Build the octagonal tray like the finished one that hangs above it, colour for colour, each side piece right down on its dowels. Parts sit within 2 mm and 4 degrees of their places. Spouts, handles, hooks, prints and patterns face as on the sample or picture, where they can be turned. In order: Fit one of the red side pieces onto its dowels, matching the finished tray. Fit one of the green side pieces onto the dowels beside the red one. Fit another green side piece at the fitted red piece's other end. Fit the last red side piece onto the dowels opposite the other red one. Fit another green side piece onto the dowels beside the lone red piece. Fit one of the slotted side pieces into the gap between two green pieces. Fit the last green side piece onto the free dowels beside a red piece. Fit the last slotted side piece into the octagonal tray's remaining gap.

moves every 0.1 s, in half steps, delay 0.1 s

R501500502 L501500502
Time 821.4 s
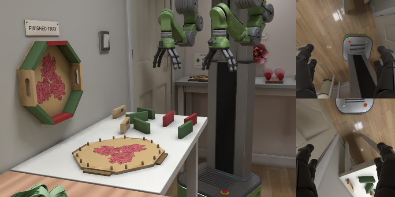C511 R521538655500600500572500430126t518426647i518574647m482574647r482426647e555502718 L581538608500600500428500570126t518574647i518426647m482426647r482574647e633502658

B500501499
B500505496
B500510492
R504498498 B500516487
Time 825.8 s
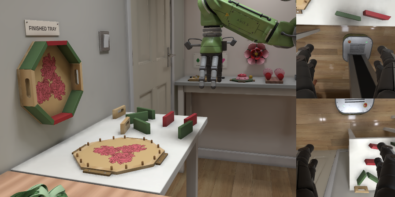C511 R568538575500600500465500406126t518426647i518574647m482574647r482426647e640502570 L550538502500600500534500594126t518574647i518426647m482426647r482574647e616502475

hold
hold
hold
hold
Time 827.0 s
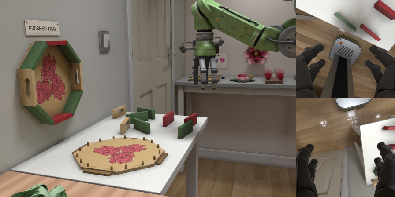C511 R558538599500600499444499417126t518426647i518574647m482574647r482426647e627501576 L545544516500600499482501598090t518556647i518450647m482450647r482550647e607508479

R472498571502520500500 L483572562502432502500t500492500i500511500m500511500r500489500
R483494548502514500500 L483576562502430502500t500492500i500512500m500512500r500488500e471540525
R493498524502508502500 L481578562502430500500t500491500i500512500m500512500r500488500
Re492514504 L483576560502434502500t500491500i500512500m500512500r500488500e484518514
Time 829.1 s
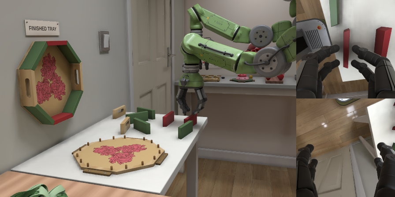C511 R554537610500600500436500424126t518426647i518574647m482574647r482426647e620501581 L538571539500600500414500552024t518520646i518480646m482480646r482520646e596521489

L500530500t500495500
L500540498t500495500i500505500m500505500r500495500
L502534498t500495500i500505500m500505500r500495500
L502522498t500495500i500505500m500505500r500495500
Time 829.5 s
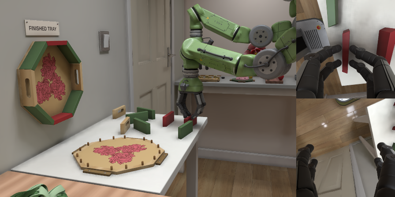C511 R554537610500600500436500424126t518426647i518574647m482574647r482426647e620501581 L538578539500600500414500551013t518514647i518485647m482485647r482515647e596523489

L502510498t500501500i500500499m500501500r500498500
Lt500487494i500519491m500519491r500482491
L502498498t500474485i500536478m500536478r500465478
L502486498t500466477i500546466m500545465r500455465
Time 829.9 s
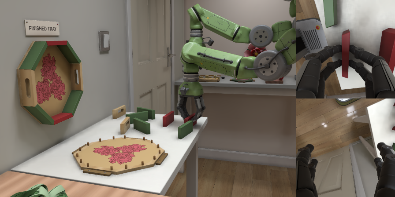C511 R554537610500600500436500424126t518426647i518574647m482574647r482426647e620501581 L538580539500600500414500551009t518512646i518487646m482487646r482512646e596524489

L500462494500496500500t500467478
L498442488500488500500i500544467m500544467r500457467
L491434476500472500500
L487440462500458500500
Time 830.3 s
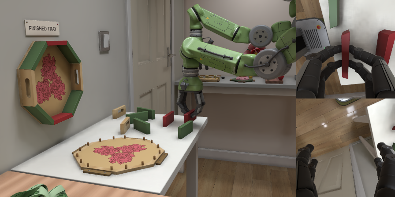C511 R554537610500600500436500424126t518426647i518574647m482574647r482426647e620501581 L537571537500600500411500546007t518510645i518488645m482488645r482511645e596521489

L483460450500446500500
L481480444500436498500
L479492440500432498500
L479498438498432500500
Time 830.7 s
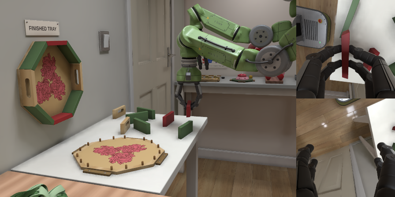C511 R554537610500600500436500424126t518426647i518574647m482574647r482426647e620501581 L533564527500600501400500506007t518510645i518488645m482488645r482511645e596520486

L479500438498430500500
L479498440498430500500
L479498440500432500500
L479500438500432500500
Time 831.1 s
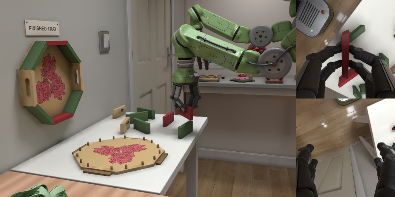C511 R554537610500600500436500424126t518426647i518574647m482574647r482426647e620501581 L528564513500600500412500452007t518510645i518488645m482488645r482511645e596522483

L479500438498432500500
L479498440498432500500
L479498440498432500500
L481500440500432500500
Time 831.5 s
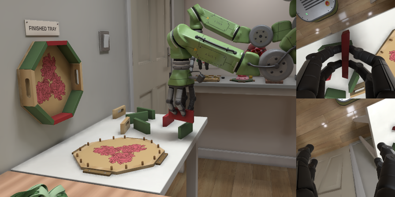C511 R554537610500600500436500424126t518426647i518574647m482574647r482426647e620501581 L523564500501600500446501416007t518510645i518488645m482488645r482511645e595523482

L479498440500432502500
L479498440498432500500
L479498438498432500500
L481500440500432500500
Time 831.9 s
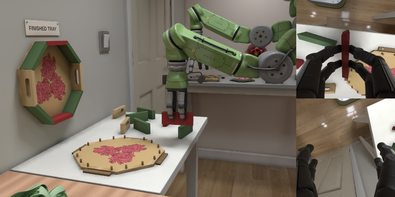C511 R554537610500600500436500424126t518426647i518574647m482574647r482426647e620501581 L519564490500600500487500401007t518510645i518488645m482488645r482511645e591524480

L481500440500432500500
L479498440498432500500
L479498438498432500500
L479498440498430502500
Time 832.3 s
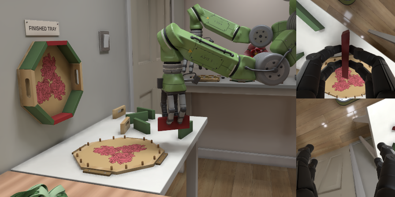C511 R554537610500600500436500424126t518426647i518574647m482574647r482426647e620501581 L514564477500600500535500406007t518510645i518488645m482488645r482511645e587525477

L479498440500430502500
L479500440500432500500
L481510440500434500500
L483520444498438500500
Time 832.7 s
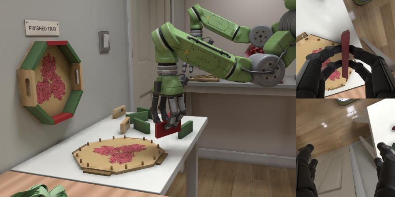C511 R554537610500600500436500424126t518426647i518574647m482574647r482426647e620501581 L509565464500600501576500435007t518510645i518488645m482488645r482511645e581526473

L485530456498448500500
L489532468500462502500
L496524482500478502500
L500510492
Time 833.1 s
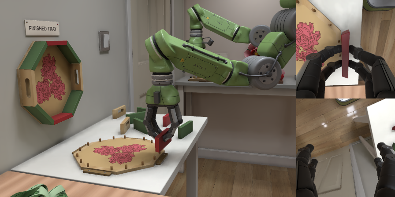C511 R553537610500600500436500424126t518426647i518574647m482574647r482426647e620501581 L506571456500600501593500464007t518510645i518488645m482488645r482511645e579528471

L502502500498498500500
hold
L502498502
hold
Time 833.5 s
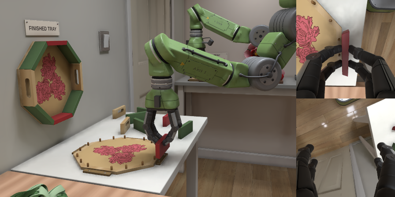C511 R554537610500600500436500424126t518426647i518574647m482574647r482426647e620501581 L506572455500600500594500466007t518510645i518488645m482488645r482511645e579528471

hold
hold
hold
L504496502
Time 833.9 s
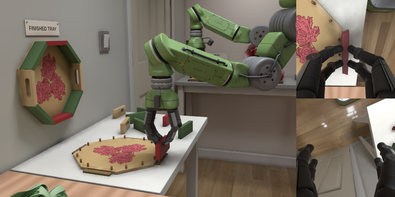C511 R554537610500600500436500424126t518426647i518574647m482574647r482426647e620501581 L506572455500600500594500466000t518504643i518495642m482495643r482504642e579528471

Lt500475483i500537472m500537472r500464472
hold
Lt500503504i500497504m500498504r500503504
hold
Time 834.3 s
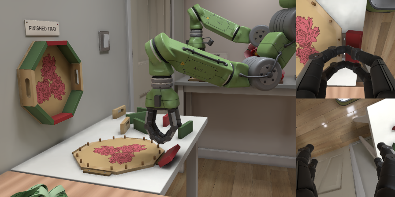C511 R554537610500600500436500424126t518426647i518574647m482574647r482426647e620501581 L506572456500600500594500466000t518504643i518495643m482495643r482505642e579528471

Lt500501503i500499503m500500503
Lt500505501i500496501m500495501r500504501
L504500500500500502500t500510500i500491500m500490500r500509500
L506502498502500504500t500515500i500485500m500485500r500514500
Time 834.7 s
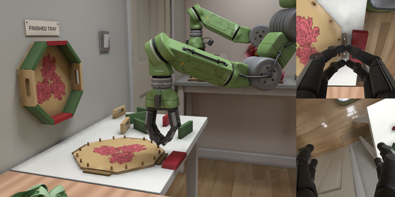C511 R554537610500600500436500424126t518426647i518574647m482574647r482426647e620501581 L506572456500600500594500466003t518510647i518491646m482491647r482509646e580528471

L510504496504500508500t500517500i500482500m500482500r500518500
L514506494504502514500t500516500i500482501m500482500r500518501
L520508492506502518500i500488500r500512500
L522510489508502520500
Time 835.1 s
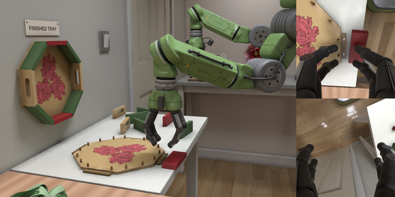C511 R553537610500600500436500424126t518426647i518574647m482574647r482426647e620501581 L508573455493600503593507465043t518530647i518471647m482471647r482529647e586531471

L524512489509502522500m500498500
L524514491509502524500r500501500
L524514491509504522500
L522512489509504522500
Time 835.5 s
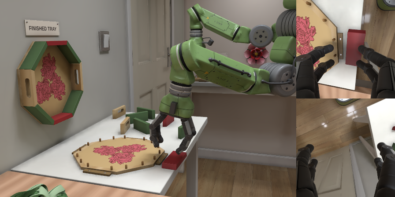C511 R554537610500600500436500424126t518426647i518574647m482574647r482426647e620501581 L512576453476597510590526464050t518533647i518467647m482467647r482533646e598534473

L520510490506502520500
L518510492506502518500
L514506496504502512500
L508502498502500506500
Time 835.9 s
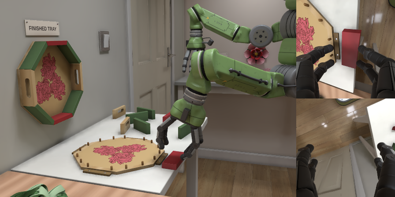C511 R554537610500600500436500424126t518426647i518574647m482574647r482426647e620501581 L515578451465593515585538464050t518533647i518467647m482467647r482533646e605535475

hold
L502500500
hold
hold
L502504500500502502500
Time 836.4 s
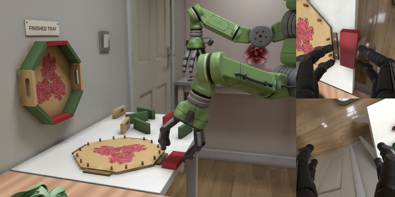C511 R554537610500600500436500424126t518426647i518574647m482574647r482426647e620501581 L516578451464592515585539465050t518533647i518467647m482467647r482533646e606535476

L500508500
L500516500500502500500
L500520502500500498500
L500522502500500498500
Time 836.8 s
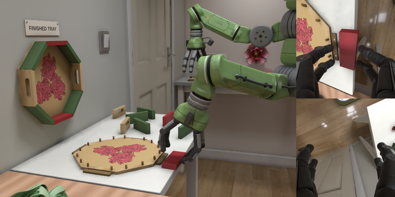C511 R554537610500600500436500424126t518426647i518574647m482574647r482426647e620501581 L515582451464592515585539464050t518533647i518467647m482467647r482533646e606535476

L500520502500500498500
L500516500
L498512502
L496510502498500500500
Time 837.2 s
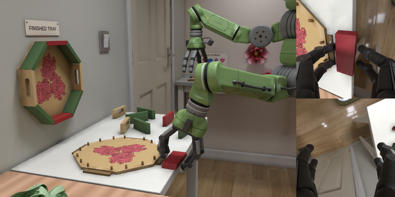C511 R554537610500600500436500424126t518426647i518574647m482574647r482426647e620501581 L515585451465592516585538464050t518533647i518467647m482467647r482533646e605535475

L494506502
L494502502
L496500504
hold
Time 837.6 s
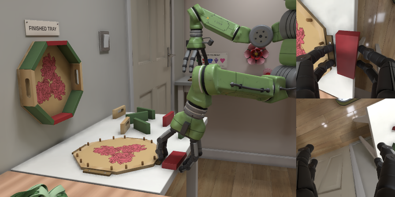C511 R554537610500600500436500424126t518426647i518574647m482574647r482426647e620501581 L513586452465593515585538463050t518533647i518467647m482467647r482533646e605535475

hold
hold
L500498500t500495500i500505500m500505500r500495500
L498496500
L500492500t500494500i500505500m500505500r500495500
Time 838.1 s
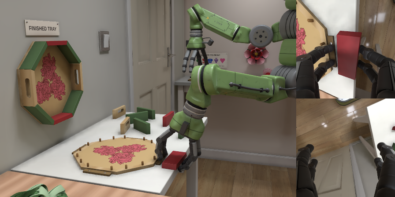C511 R554537610500600500436500424126t518426647i518574647m482574647r482426647e620501581 L513586452465593515585538463044t518529647i518470647m482469647r482531647e604535475

L504490500t500498500i500501500m500502500r500498500
L506488498t500486495i500519494m500519494r500479494
L506488498t500477491i500532487m500531487r500467487
L502488500498500492500i500530488m500528489r500470488
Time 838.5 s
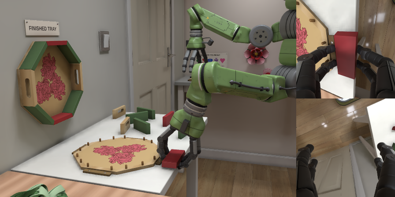C511 R554537610500600500436500424126t518426647i518574647m482574647r482426647e620501581 L515585452466593515586537464010t518516643i518489641m482492639r482519644e605535475

L494486502494500484500t500487497i500515495m500514496r500477492
L488490504489500476500t500495500i500504501m500499503r500487497
L492496504487500472500t500500502i500500502m500498503r500495500
L494496504487500472500t500504502i500499500m500497501r500500501
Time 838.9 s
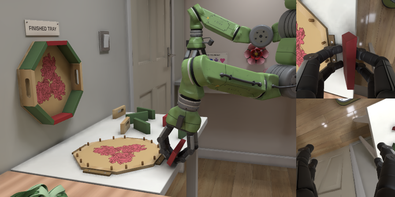C511 R553538610500600500435500424126t518426647i518574647m482574647r482426647e620501581 L513583452480598508590522462012t518514644i518486644m482488643r482515644e597534473

L496494502489500476500t500505502i500498500m500497500r500503501
L498494502494500482500t500501500i500498501m500498501r500500501
L500496502496500488500t500505501i500492503m500491503r500506502
Lt500508501i500489503m500488503r500509502
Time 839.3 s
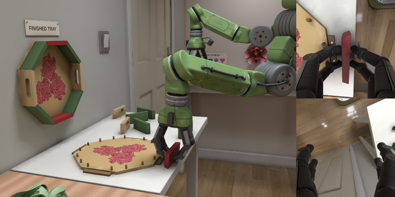C511 R554537610500600500436500424126t518426647i518574647m482574647r482426647e620501581 L513583452494600503592507461019t518518645i518483645m482484645r482517646e590532472

hold
hold
hold
L502496500t500497500i500505500m500504500r500495500
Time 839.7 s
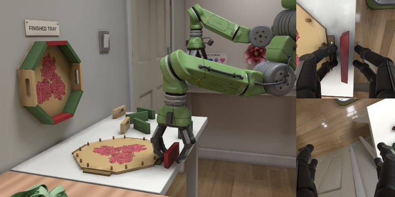C511 R554537610500600500436500424126t518426647i518574647m482574647r482426647e620501581 L513583452494600503592506461035t518525646i518475647m482474647r482525647e589532472

L502494500498500498500t500496500m500505500
L502492500498498496500t500496500i500506500m500505500r500494500
L500490500498498494500t500496500i500506500m500505500r500494500
L500488500498498492500t500496500i500506500m500505500r500494500
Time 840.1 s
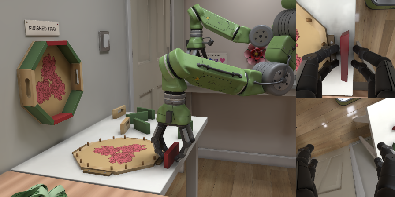C511 R554537610500600500436500424126t518426647i518574647m482574647r482426647e620501581 L512581452498600501592503462022t518520646i518482647m482481647r482518647e588532472

L500490500498498494500t500496501i500506500m500505500r500494500
L502494500t500496501i500506500m500505500r500494500
Lt500495500i500506500m500505500r500494500
Lt500494500i500506500m500505500r500494500
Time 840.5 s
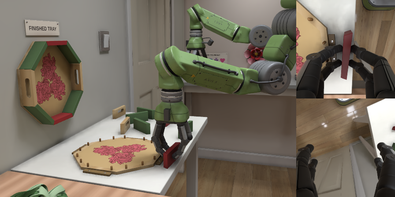C511 R553537610500600500436500424126t518426647i518574647m482574647r482426647e620501581 L512580452500600500593501463012t518516647i518487647m482485647r482513647e586531471

L502496500t500498499i500503499m500503499r500497499
L502490502t500485493i500522489m500521490r500478489
L500482502t500473484i500538474m500538476r500462474
L492468506t500465477i500547462m500547464r500453462
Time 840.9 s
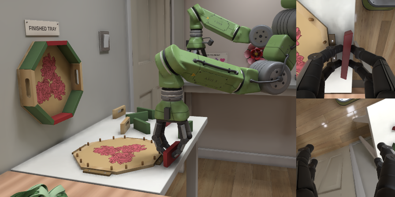C511 R554537610500600500436500424126t518426647i518574647m482574647r482426647e620501581 L512578452500600500593501463008t518513646i518489647m482487646r482511647e586531471

L482458510500496498500t500467478i500546463m500546465r500454463
L474464515500494498500t500468479r500455464
L472480517500494500500
L480492510
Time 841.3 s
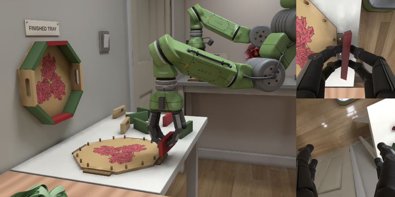C511 R554537610500600500436500424126t518426647i518574647m482574647r482426647e620501581 L507572455500600500594500466007t518512645i518489646m482487646r482510646e580528471

hold
hold
hold
hold
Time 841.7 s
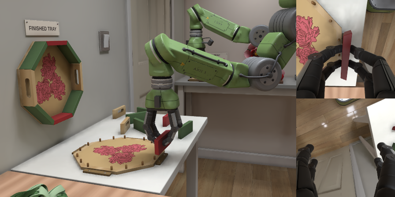C511 R554537610500600500436500424126t518426647i518574647m482574647r482426647e620501581 L506572456500600500594500466007t518512645i518489646m482487646r482510646e579528471

L498500502500498502500
L492504504500496502500
L488506506500494502500
L486508506500494502500
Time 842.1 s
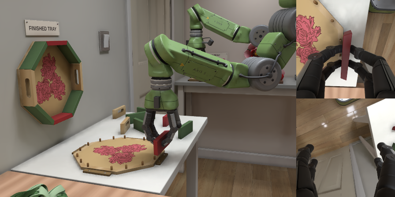C511 R554537610500600500436500424126t518426647i518574647m482574647r482426647e620501581 L505573456499600500595501468007t518512645i518489646m482487646r482510646e579528471

L488508506500494502500
L490508504500496502500
L494508502500498502500
L498508502
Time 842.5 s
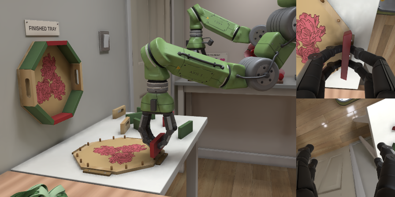C511 R554537610500600500436500424126t518426647i518574647m482574647r482426647e620501581 L502575457498600500596502471007t518512645i518489646m482487646r482510646e577528471

L502512500
L504518500
L504524500
L504530500
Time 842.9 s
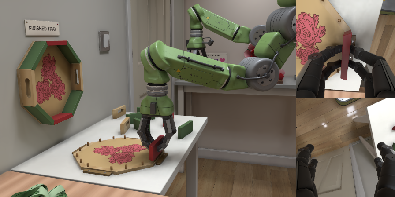C511 R554537610500600500436500424126t518426647i518574647m482574647r482426647e620501581 L502578457498600500596502471007t518512645i518489646m482487646r482510646e578528471

L504526500
hold
hold
hold
L504514500t500483492i500527486m500526487r500474486
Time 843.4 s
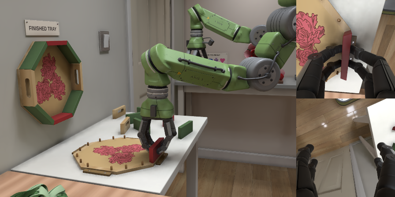C511 R554537610500600500436500424126t518426647i518574647m482574647r482426647e620501581 L502579457497600500596503471007t518512645i518489646m482487646r482510646e578528471

L504508500t500499500i500501500m500501500r500499500
L504506500t500501500i500499500m500499500r500501500
L504502500t500501500i500499500m500499500
L504500500t500501500i500499500m500499500r500501500
L504496500t500502500i500498500m500498500r500501500
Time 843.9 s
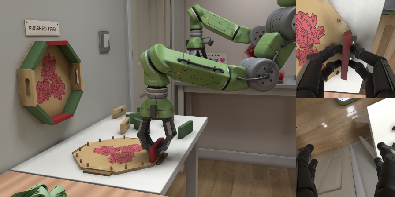C511 R553538610500600500436500424126t518426647i518574647m482574647r482426647e620501581 L502579457498600500596502471012t518515646i518487647m482485646r482513646e578528471

L504490500t500506500i500492500m500495500r500508500
L504480502t500507500m500495500r500508500
L502462502t500503501i500495500m500497500r500506500
L504450506
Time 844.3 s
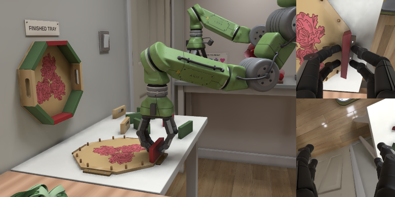C511 R554537610500600500436500424126t518426647i518574647m482574647r482426647e620501581 L502576457498600500596502471025t518521646i518480647m482480646r482519646e578528471

L512454520500502500500
L521466540500506500500
L536482565500510498500
L544492585500512498500
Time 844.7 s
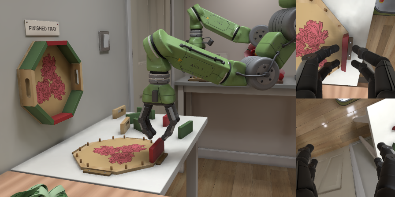C511 R553537610500600500436500424126t518426647i518574647m482574647r482426647e620501581 L506567465498600500595502468025t518520647i518479647m482480646r482521646e580528474

L552498599500512498500
L554500605500512498500
L554500605500514498500
L554500603500514498500
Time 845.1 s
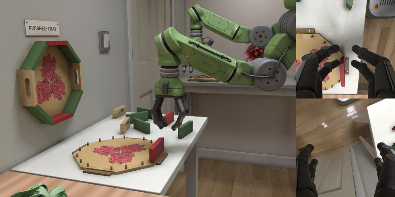C511 R554537610500600500436500424126t518426647i518574647m482574647r482426647e620501581 L515567484499600500592501460025t518520647i518479647m482480646r482521646e590530479

L552500603502514498500
Re498502500 L550502599502512498500e526496513
L544510583502510498500
L535518563502508498500
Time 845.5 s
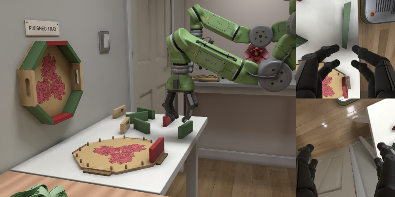C511 R554537610500600500436500424126t518426647i518574647m482574647r482426647e620501581 L526568504499600499588500452025t518520647i518479647m482480646r482521646e596530482

L521518540502506500500
L508510520
L504506506
hold
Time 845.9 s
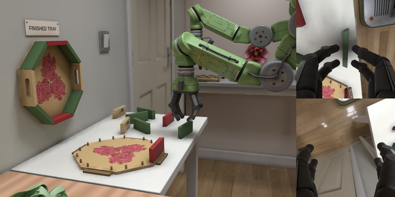C511 R554537610500600500436500424126t518426647i518574647m482574647r482426647e620501581 L529571512500600500586500449025t518520647i518479647m482480646r482521646e597531483

hold
L502498498
Lt500497500i500503500m500502500r500498500
L502506498t500495500i500506500m500504500r500495500
L502516498t500495500m500504500
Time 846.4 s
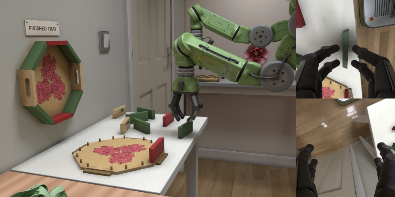C511 R554537610500600500436500424126t518426647i518574647m482574647r482426647e620501581 L529572512500600500586500449020t518517647i518482647m482481646r482519646e598531483

L502530498t500495500i500506500m500505500r500495500
L500538500500500500500t500495500i500506500m500505500r500495500
L500534500t500495500i500506500m500505500r500495500
L502524498t500499499i500501499m500502500r500495500
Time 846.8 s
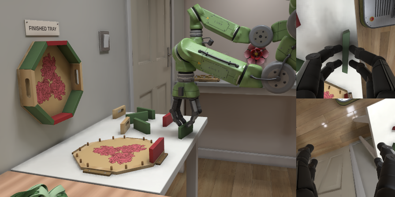C511 R554537610500600500436500424126t518426647i518574647m482574647r482426647e620501581 L529578512500600500586500449011t518513647i518486647m482486647r482514647e598533482

Lt500492496i500512495m500510496r500490496
Lt500478488i500531482m500528484r500472484
L502496498t500468480i500545468m500543470r500458470
L502484498t500466478i500547464m500545466r500456466
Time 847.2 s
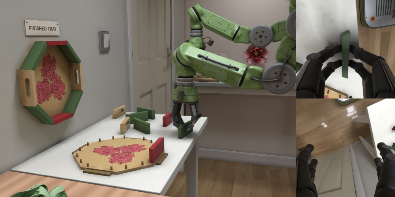C511 R554537610500600500436500424126t518426647i518574647m482574647r482426647e620501581 L529580512500600500586500449008t518511646i518488646m482488646r482511646e599533482

L498462492500502500500
L492444480500504500500m500544467
L479436458500510500500r500457467
L467440437500514500500
